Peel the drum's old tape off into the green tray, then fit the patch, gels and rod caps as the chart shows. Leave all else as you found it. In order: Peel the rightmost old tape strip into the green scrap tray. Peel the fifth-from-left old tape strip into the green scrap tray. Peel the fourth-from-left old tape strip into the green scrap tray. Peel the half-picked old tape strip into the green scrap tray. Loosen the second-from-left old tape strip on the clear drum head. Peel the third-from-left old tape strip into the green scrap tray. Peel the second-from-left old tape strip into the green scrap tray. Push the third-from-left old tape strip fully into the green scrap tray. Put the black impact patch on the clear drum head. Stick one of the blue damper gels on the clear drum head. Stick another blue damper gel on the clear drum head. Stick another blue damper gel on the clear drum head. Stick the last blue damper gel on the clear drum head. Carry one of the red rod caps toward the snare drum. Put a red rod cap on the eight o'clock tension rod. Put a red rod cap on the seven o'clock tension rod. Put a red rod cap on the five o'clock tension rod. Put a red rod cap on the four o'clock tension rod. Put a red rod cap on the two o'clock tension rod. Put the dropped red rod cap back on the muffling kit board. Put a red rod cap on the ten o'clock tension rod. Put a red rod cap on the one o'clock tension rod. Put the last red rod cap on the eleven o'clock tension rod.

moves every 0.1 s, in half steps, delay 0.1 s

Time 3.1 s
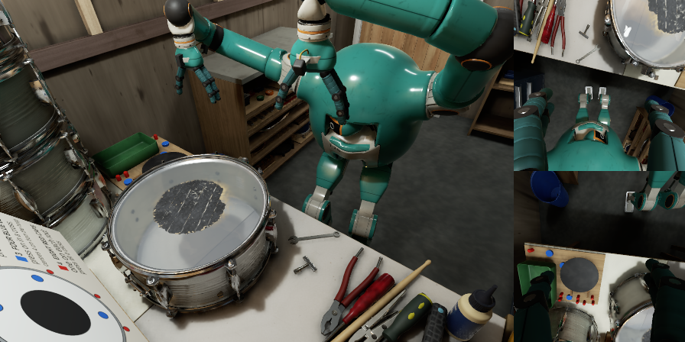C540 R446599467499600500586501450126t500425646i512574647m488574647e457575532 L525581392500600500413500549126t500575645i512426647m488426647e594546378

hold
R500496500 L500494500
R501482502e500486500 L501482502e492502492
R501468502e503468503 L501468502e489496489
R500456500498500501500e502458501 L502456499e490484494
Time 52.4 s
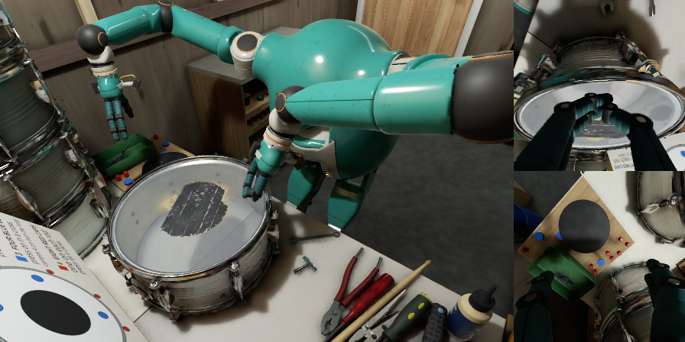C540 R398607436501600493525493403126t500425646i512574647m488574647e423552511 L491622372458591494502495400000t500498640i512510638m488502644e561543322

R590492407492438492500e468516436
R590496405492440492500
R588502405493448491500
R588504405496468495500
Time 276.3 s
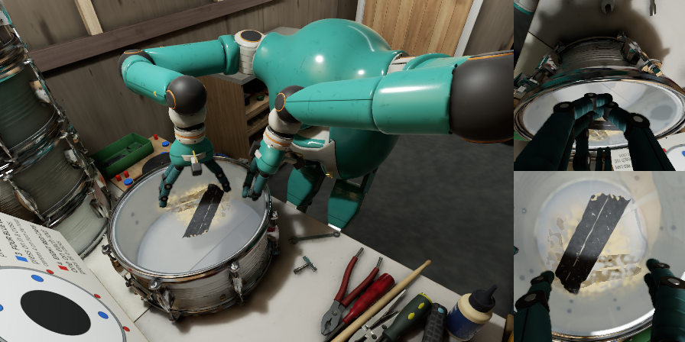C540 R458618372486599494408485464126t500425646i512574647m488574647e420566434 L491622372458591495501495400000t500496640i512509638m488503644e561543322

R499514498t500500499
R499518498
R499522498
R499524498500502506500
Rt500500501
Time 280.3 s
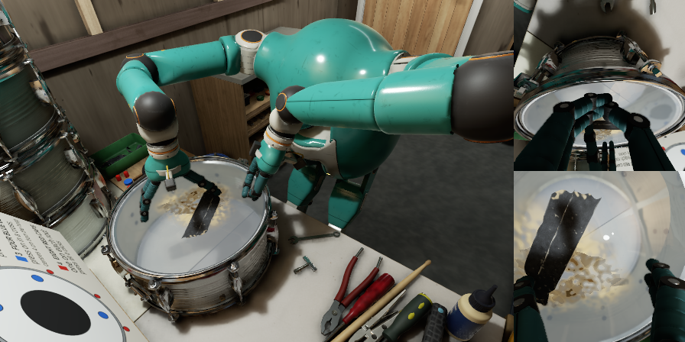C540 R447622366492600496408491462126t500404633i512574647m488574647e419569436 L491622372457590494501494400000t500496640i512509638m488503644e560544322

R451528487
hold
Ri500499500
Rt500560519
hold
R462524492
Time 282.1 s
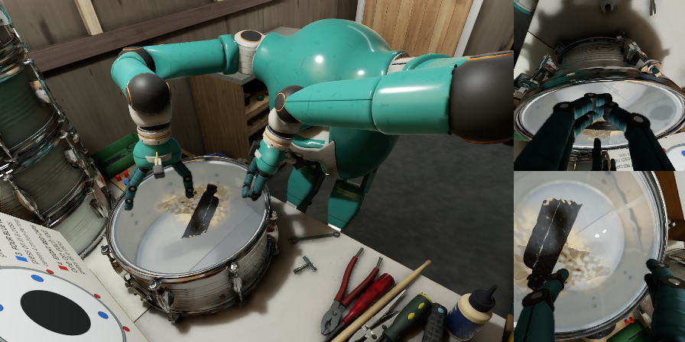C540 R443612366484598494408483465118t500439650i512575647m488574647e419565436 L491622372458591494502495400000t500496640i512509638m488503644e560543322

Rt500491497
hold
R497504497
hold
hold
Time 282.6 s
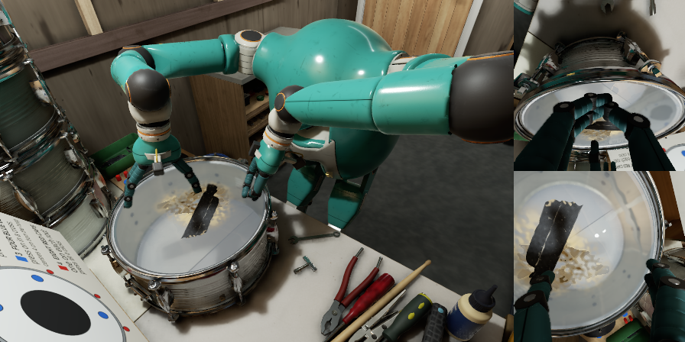C540 R443611366483598494408482465126t500425646i512575647m488574647e419564436 L491622372458591494502495400000t500496640i512509638m488503644e561543322

hold
hold
R499504498
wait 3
R512504497500498500500
R529506494500496500500
R548506493500494500500
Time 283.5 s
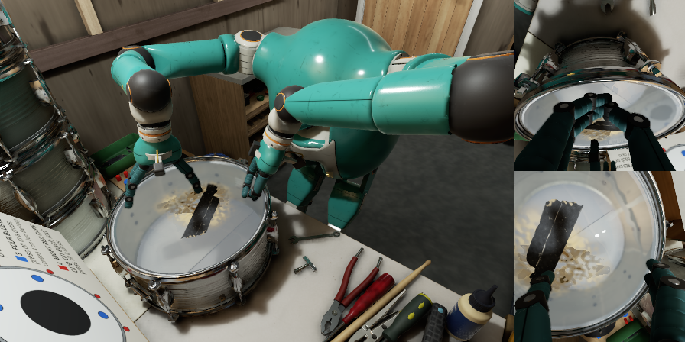C540 R444612366484598494408482464126t500425646i512575647m488574647e419564436 L491622372458591494502495400000t500496640i512509638m488503644e561543322

R554508493499494498500
R546512494499496498500
R530516496502496499500
R514520498
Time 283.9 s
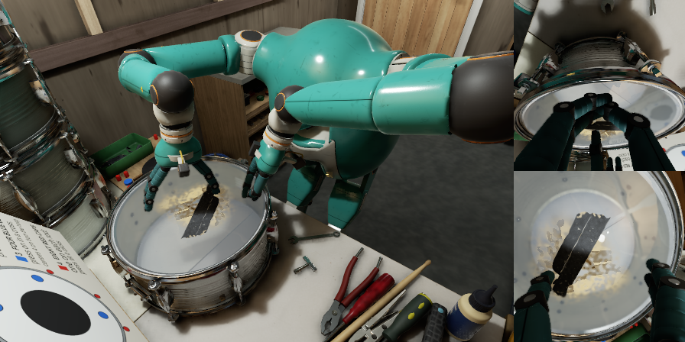C540 R455614365484598492410482460126t500425646i512575647m488574647e422565430 L491622372458591494502495400000t500496640i512509638m488503644e561543322

R503524497
R499526498
R498524499e497504503
hold
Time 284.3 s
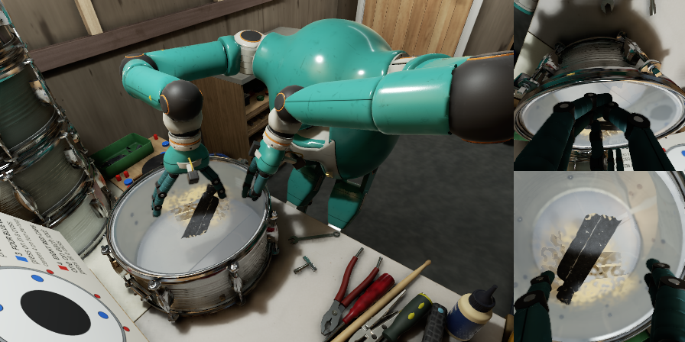C540 R457617365484599493410483459126t500425646i512575647m488574647e422567430 L491622372458591494502495400000t500496640i512509638m488503644e561543322

hold
R499514498
hold
hold
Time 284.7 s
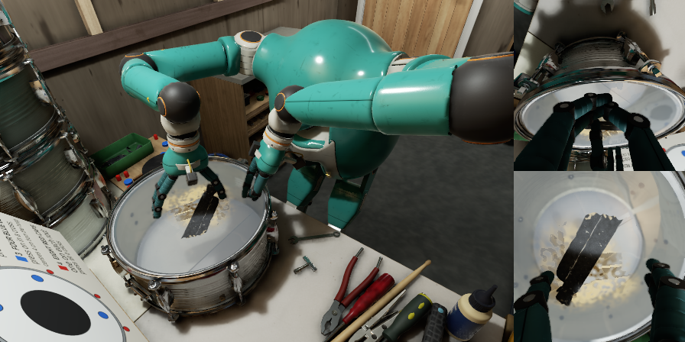C540 R457618365486599494410485459126t500425646i512575647m488574647e422567430 L491622372458591494502494400000t500496640i512509638m488503644e561543322

R499518498
R499522498
R499524498
R499526498
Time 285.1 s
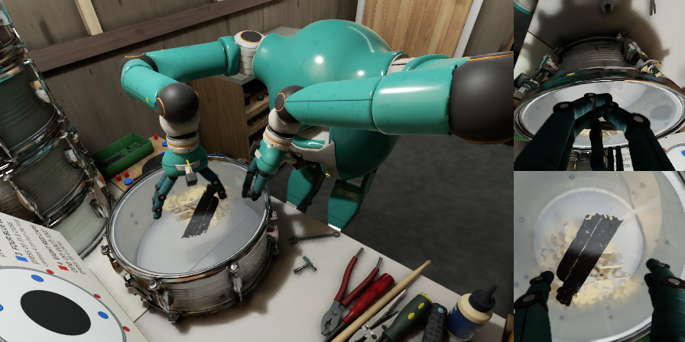C540 R457618365487599494410486459126t500425645i512575647m488574647e422567430 L491622372458591494502494400000t500496640i512509638m488503644e561543322

hold
R500526500
hold
R498526499
R493526496
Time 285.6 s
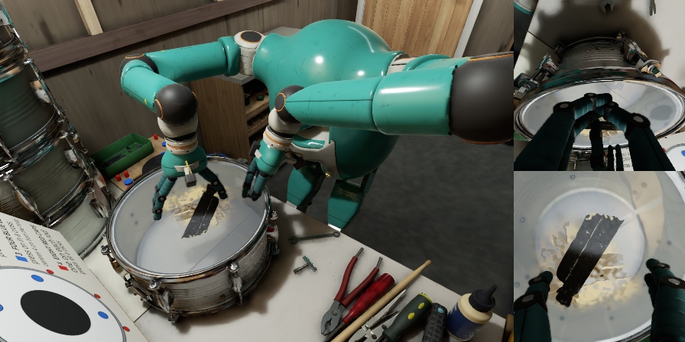C540 R457619364489599494410487459126t500423645i512575647m488574647e422568431 L491622372458591494502494400000t500496640i512509638m488503644e561543322

R486526494t500503502
R483526492t500506503
R481524491t500509504
R479524491t500512505
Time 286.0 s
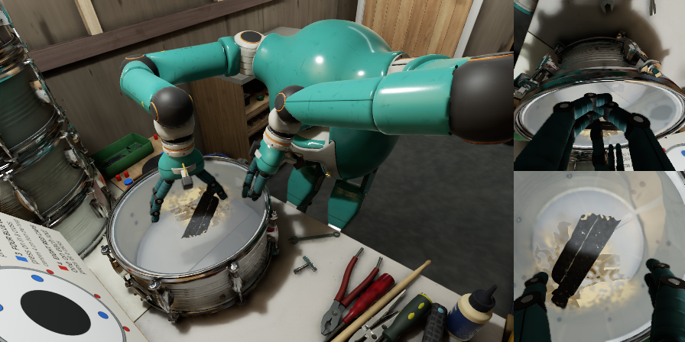C540 R455620363489599494410488459126t500416642i512575647m488574647e422568431 L491622372458591494502494400000t500497640i512509638m488503644e561543322

R475524490t500516507
R472524489t500519509
R470524488t500524511
R467524486t500529513
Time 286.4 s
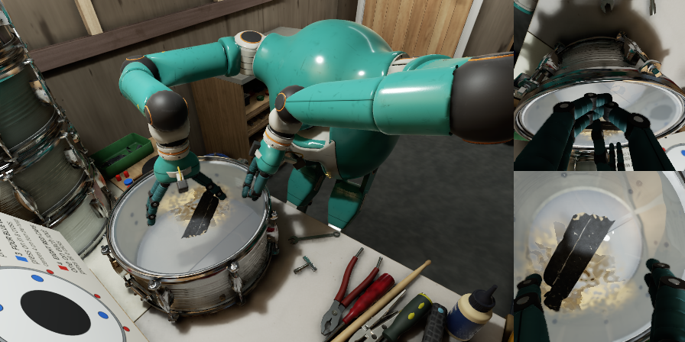C540 R452621362489599495410488458126t500409637i512575647m488574647e422569431 L491622372458590494502494400000t500497640i512509638m488503644e561544322

R467524486t500534514
R465526487t500538515
R463526487495504514500t500542515
R459528486t500546516
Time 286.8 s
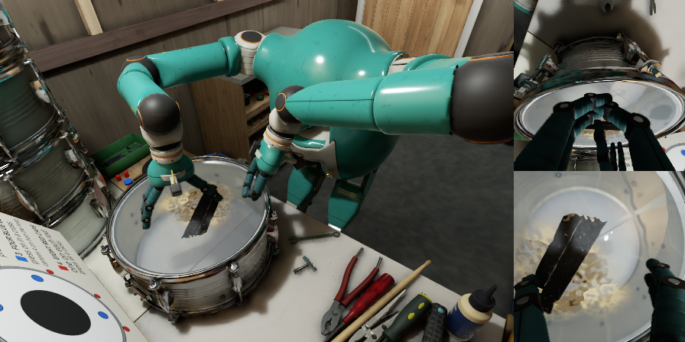C540 R450621361491599495410489458126t500408636i512575647m488574647e422569431 L491622372458590494502494400000t500497640i512509638m488503644e561544322

R456528485t500549516
Rt500553516 L503536497
R466526489t500554516
hold
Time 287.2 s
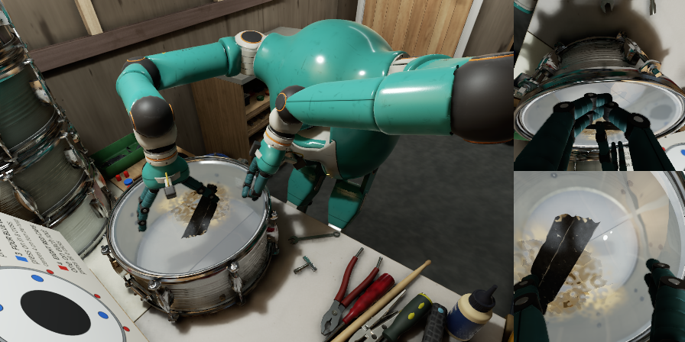C540 R448621360492600495410491458126t500408636i512575647m488574647e422570431 L491622372457590494502494400000t500497640i512509638m488503644e561544322

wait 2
R461528488
R455528486
R452528484
R452528484
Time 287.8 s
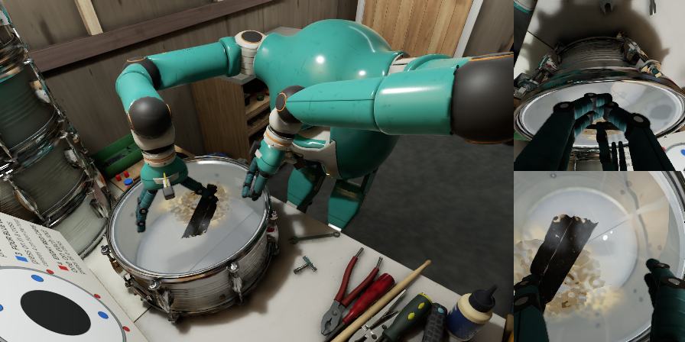C540 R448621360492600495410491457126t500408636i512575647m488574647e422570431 L491622372457590494502494400000t500497640i512509638m488503644e560544322

R455528486
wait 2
Rt500556517
R459528488
R455528486
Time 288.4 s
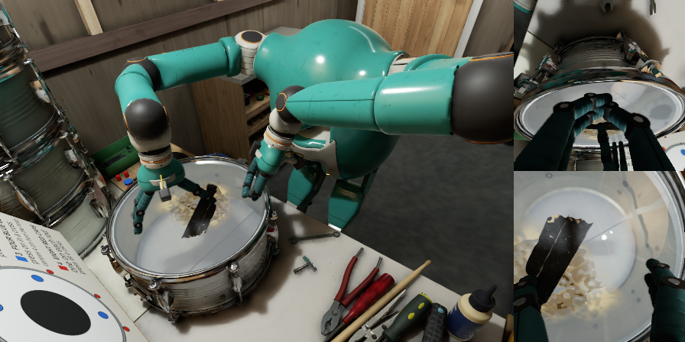C540 R446622359492600495410491457126t500406635i512575647m488574647e422570431 L491622372457590494502494400000t500497640i512509638m488503644e560544322

R450528485t500557517
R451528487
Ri500499500m500499500
R455528487
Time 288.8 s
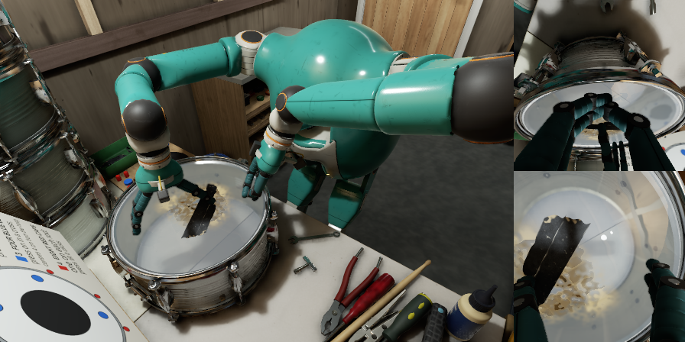C540 R445622358492600495410491457126t500404633i512574647m488574647e422570431 L491622372457590494502494400000t500497640i512509638m488503644e560544322

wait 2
R462520490
R465514493
R464504491
R464494491
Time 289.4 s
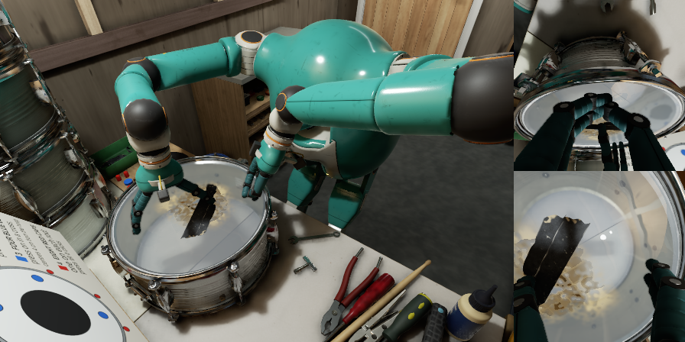C540 R445621359491599495410490458126t500405634i512574647m488574647e422570431 L491622372457590494502494400000t500497640i512509638m488503644e560544322

R466488491
R469486492
R474482495
R487482497t500522502
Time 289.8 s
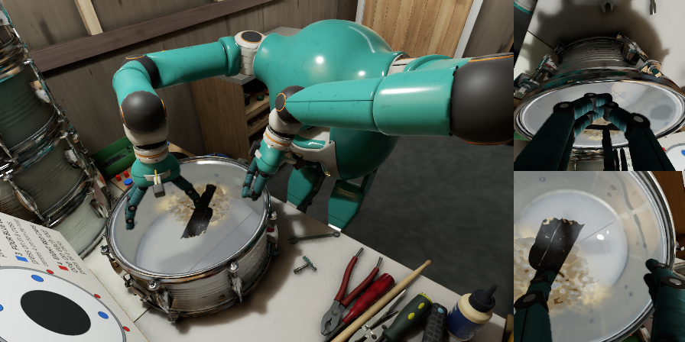C540 R442617358487599494410486460117t500439650i512574647m488574647e422568431 L491622372458590494501494400000t500497640i512509638m488503644e560544322

R497476497t500483498
R499478496t500468495 L503534497
R499488496t500469494
R498498499t500482495
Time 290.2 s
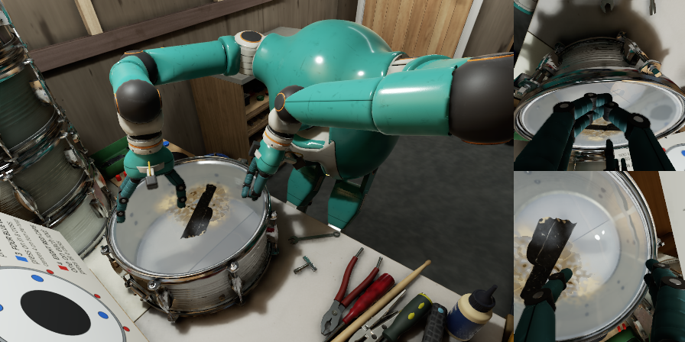C540 R441612358484599493410483460113t500443651i512574647m488574647e422565431 L491622372458591494502494400000t500497640i512509638m488503644e561543322

hold
Rt500497499
R501504496
R512506492
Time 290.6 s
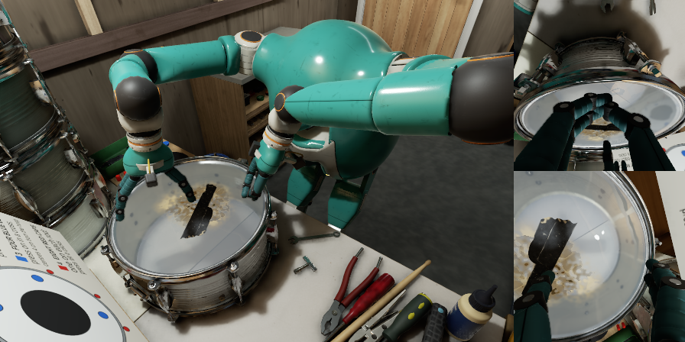C540 R441611358484598493410482460126t500426646i512574647m488574647e422565431 L491622372458591494502495400000t500497640i512509638m488503644e561543322

R526506491500498500500
R542508486
R553508483500498500500e520494474
R544512486e516500477
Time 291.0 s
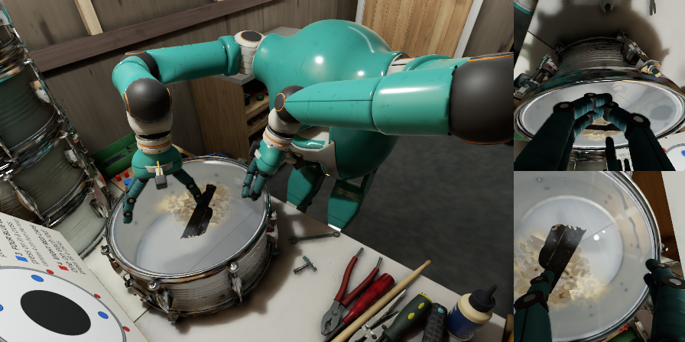C540 R447612356484598493411482459126t500425646i512574647m488574647e424565428 L491622372458591494502494400000t500497640i512509638m488503644e561543322

R528516490e510506485
R511524495501498498500
R501522496
R499526496
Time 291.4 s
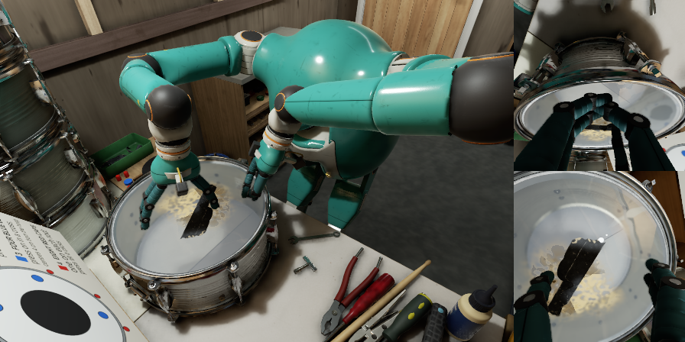C540 R454615354484598492411482458126t500425646i512574647m488574647e426566424 L491622372458591494502495400000t500497640i512509638m488503644e561543322

R499522498
R498516499
hold
hold
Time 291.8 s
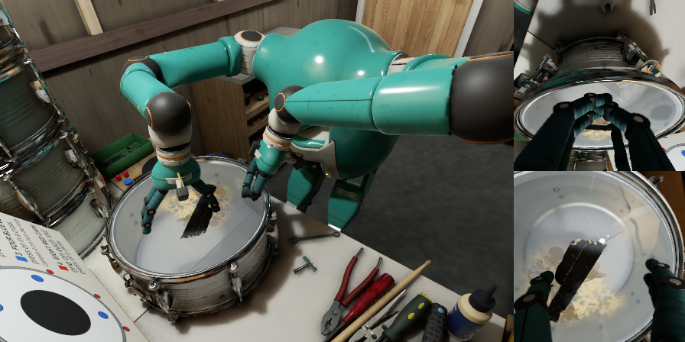C540 R454618354486599493411484458126t500425645i512574647m488574647e426567424 L491622372458591494502494400000t500497640i512509638m488503644e561543322

hold
R499514498
R499520498
R499524498
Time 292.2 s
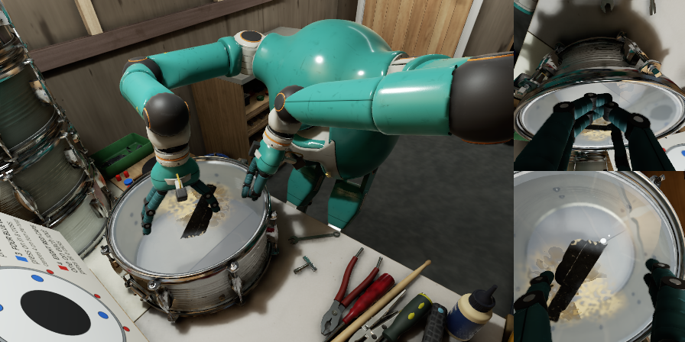C540 R454618354487599493411485458126t500424645i512574647m488574647e426568424 L491622372458591494502494400000t500497640i512509638m488503644e561543322

R500526500
R500526500
R500528500
Rt500502501
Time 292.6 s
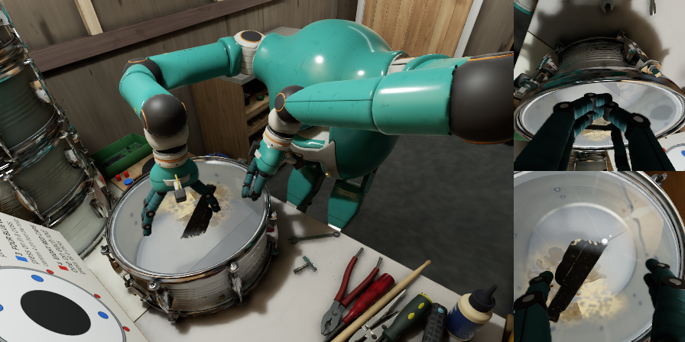C540 R454618354488599493410487458126t500424645i512574647m488574647e426568424 L491622372458591494502495400000t500497640i512509638m488503644e561543322

hold
R499528498t500503501
R495528495
R488528493t500505502
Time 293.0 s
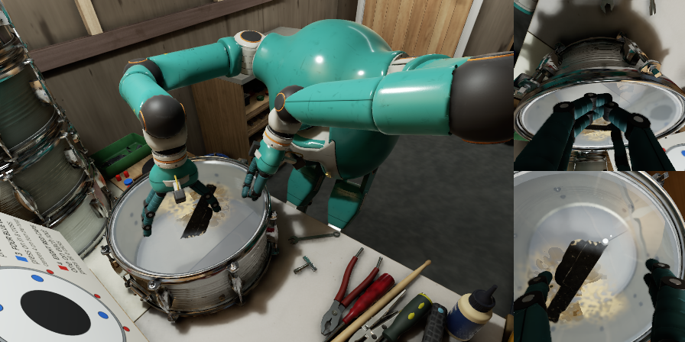C540 R453619354489599494410488457126t500421644i512574647m488574647e426569424 L491622372458591494502494400000t500497640i512509638m488503644e561543322

R483526490
R481526491t500509504
R478524489t500513506
R474524488t500516508
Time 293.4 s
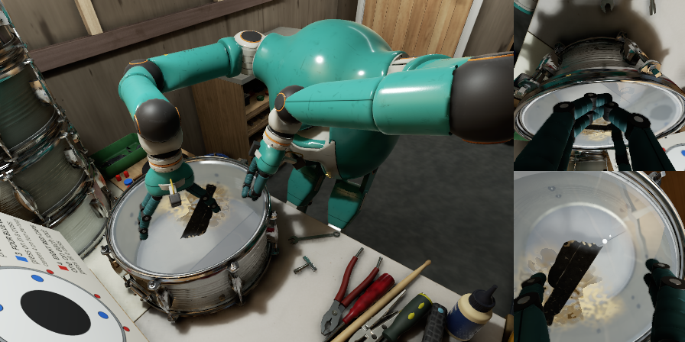C540 R451620353490599494411488457126t500414640i512574647m488574647e426569424 L491622372458590494502494400000t500497640i512509638m488503644e561544322

R472526487t500520509
R472526487t500525511
R470526488t500530513
R467526486t500535514
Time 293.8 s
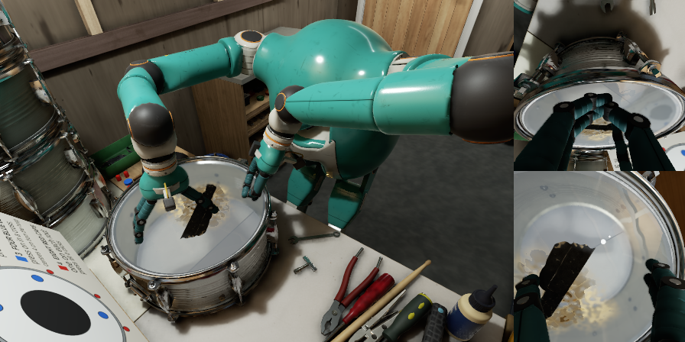C540 R449621351490599494411489456126t500408636i512574647m488574647e426570424 L491622372458590494502494400000t500497640i512509638m488503644e561544322

R463526485495504514500t500540516
R460528484t500544516
R456528483t500549517
R454528484t500553518 L505536496
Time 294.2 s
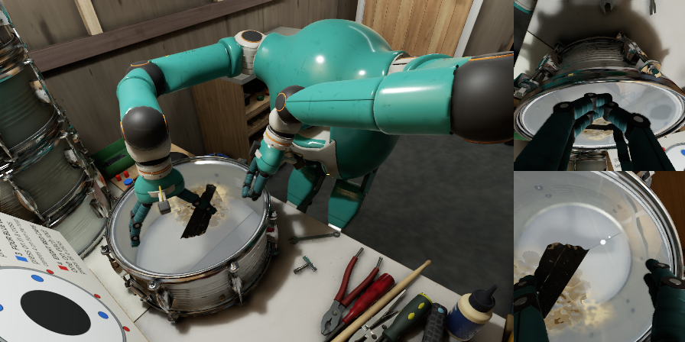C540 R447621350491599495411490456126t500405634i512574647m488574647e427570424 L491622372457590494502494400000t500497640i512509638m488503644e561544322

R456526485t500556518
Rt500557518
R461526486
Rt500557518
hold
Rm500501500
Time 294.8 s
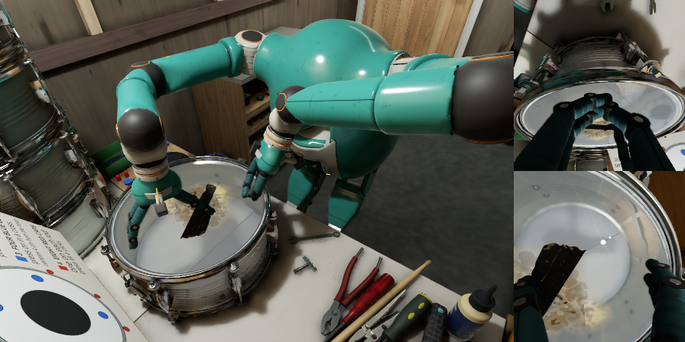C540 R446622350492600495411491455126t500405634i512574647m488574647e427571423 L491622372457590494502494400000t500497640i512509638m488503644e561544322

Rt500558518
hold
R456528485
R450528483
R450528483t500558518m500499500
hold
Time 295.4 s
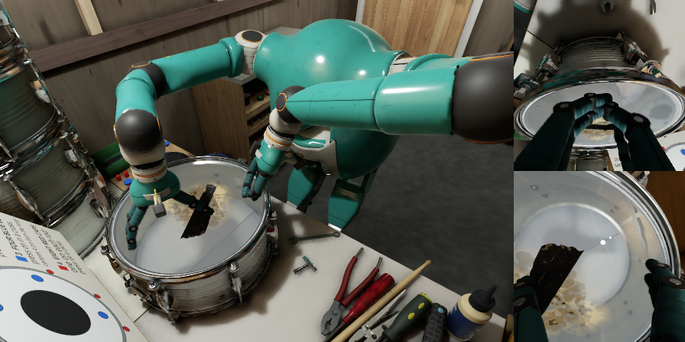C540 R446622349492600495411491455126t500404633i512573647m488574647e427571423 L491622372457590494502494400000t500497640i512509638m488503644e561544322

Ri500501500 L505538496
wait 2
R453526488m500501500
R452526490
R450526493
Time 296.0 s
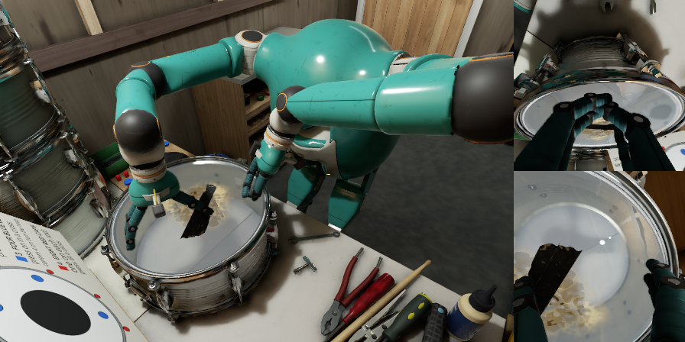C540 R445622349492600495411490455126t500403632i512574647m488574647e427571423 L491622372457590494502494400000t500497640i512509638m488503644e561544322

R449528495
R448528498
R446526500
hold
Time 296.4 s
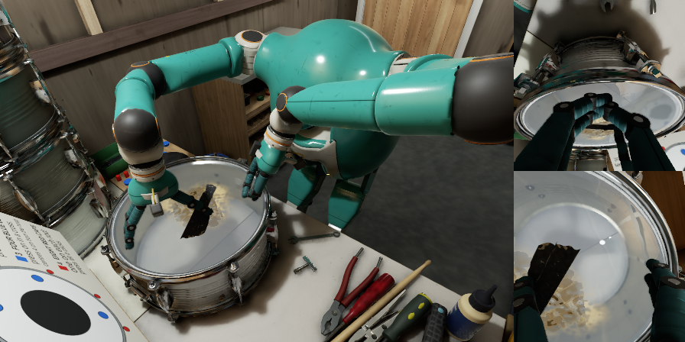C540 R445622350492600494410490457126t500403632i512575647m488575647e426571424 L491622372457590494501494400000t500497640i512509638m488503644e560544322

hold
hold
R449528497
R445528496m500499500
R443526497
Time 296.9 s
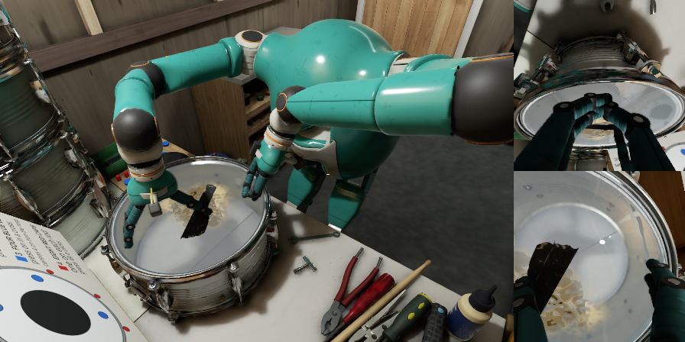C540 R444622350492600494410490458126t500403632i512575647m488575647e426571425 L491622372457590494501494400000t500497640i512509638m488503644e560544322

R445526496
hold
hold
L503538497
hold
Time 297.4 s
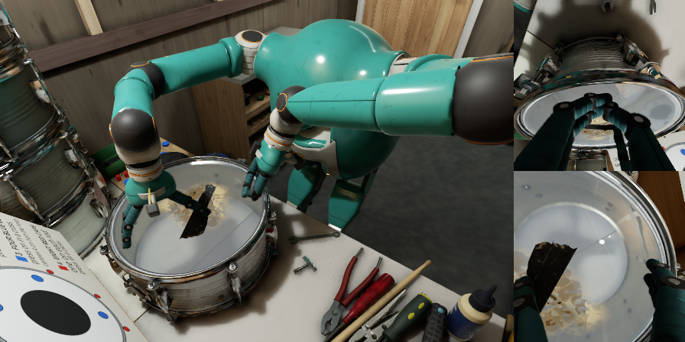C540 R443622350492599494410490459126t500403632i512574647m488574647e426571425 L491622372457590494502494400000t500497640i512509638m488500645e561544322

Lt500505504i500490507m500499500
Lt500498500i500495505m500505497
Rm500501500 Lt500497499i500496504m500507496
R447526496 Lt500496499i500497504
R445526496 Lt500495498i500498503m500507496
R445526496
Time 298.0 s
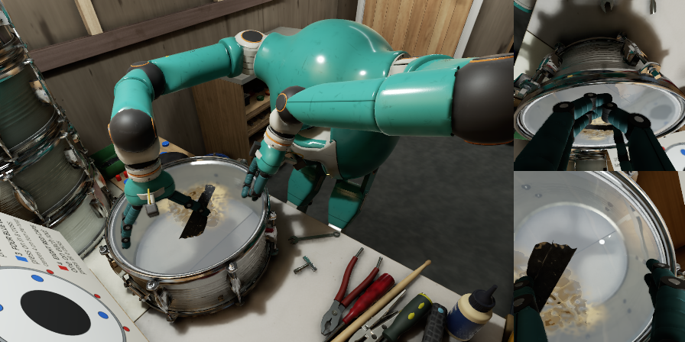C540 R443622350492600494410490459126t500403632i512574647m488574647e426571425 L491622372457590494502494400000t500496640i512509638m488501644e560544322

hold
hold
R458524499 Lt500497500i500496505m500505498
R465522501 Lt500498501m500504498
R465514499 Lt500500502i500494506m500502499
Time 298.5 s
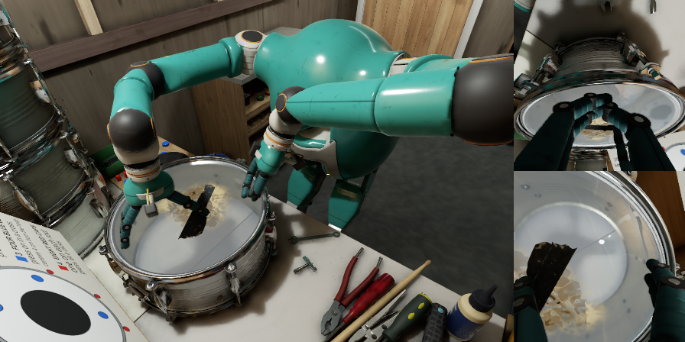C540 R443622350492599494409490459126t500403633i512574647m488574647e426571425 L491622372457590494502494400000t500496639i512509638m488501644e560544322

R464506497 Lt500503503i500491507m500499500
R462498498 Lt500506505i500489508m500498501
R462492496
R464490497 Lt500505504i500490507
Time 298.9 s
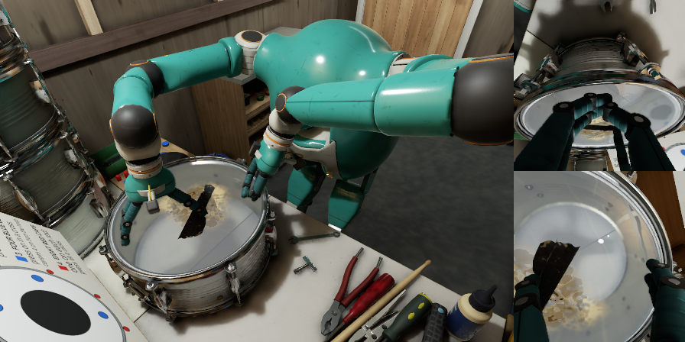C540 R443620350490599494410488459126t500412639i512574647m488574647e426570425 L491622372457590494502494400000t500496640i512509638m488500645e560544322

R479494498
R491492496t500516501 Lt500504503i500491507m500501499
R497482497t500499500 L506534498t500497500i500496505m500506497
R497478497t500473497 Lt500492497i500500503m500510494
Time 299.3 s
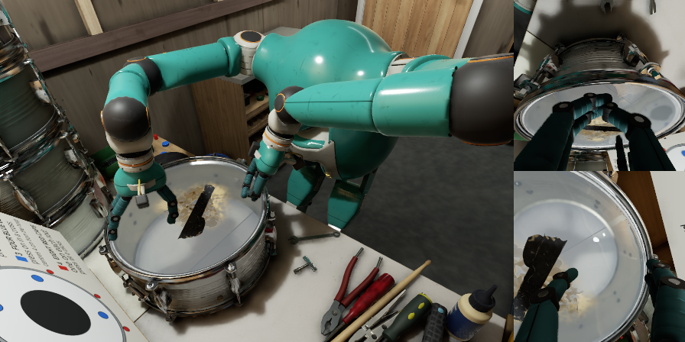C540 R438616350486599493410484459097t500460652i512574647m488574647e425568426 L491622372458591494502495400000t500496639i512509637m488500645e561544322

R498482499t500468495 L506534498t500490496i500502502m500512494
R499490498t500473494 Lt500492497i500501503m500510495
Lt500493498i500500503m500508496
Lt500500502i500495506m500502499
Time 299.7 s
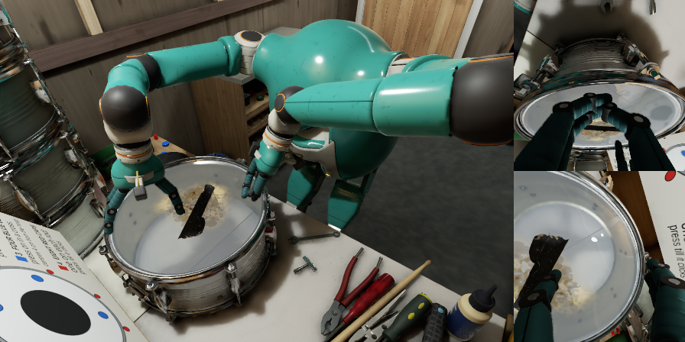C540 R438612350484598492411482458126t500431648i512574647m488574647e425565426 L491622372458590494502495400000t500495639i512509638m488502644e561544322

Lt500510506i500487509m500494503
R501504496
R513504494
R527506493500498500500
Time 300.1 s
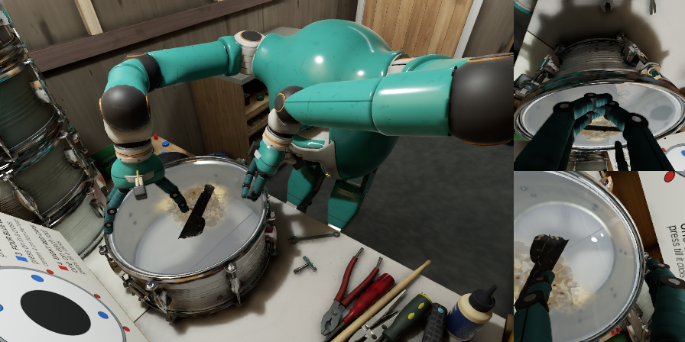C540 R439612350484598492411482458126t500425646i512574647m488574647e426565425 L491622372458591494502494400000t500496640i512509638m488500645e561544322

R543508490500496500500
R551508488502496499500
R541512491502496499500e514498484
R525516493
